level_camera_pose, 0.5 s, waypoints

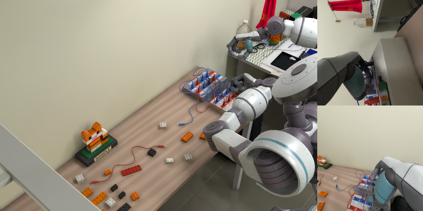R 383 1286 1742, -38 82 -43, -75 0 66, 7, tips 25 39 133, 26 77 135, 9 54 93. L 381 1505 1759, -87 48 9, -4 11 -99, 0, tips 22 -46 133, 27 -71 137, 9 -56 79. Camera 1560, -1 68 73, 100 1 0
R596822686462582457425500566007t500500500i500500500m500500500 L595876690413548509496511401000t500500500i500500500m500500500

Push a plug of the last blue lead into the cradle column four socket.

Rt500499500 L597878690412545511491507401000t504486492i504518490
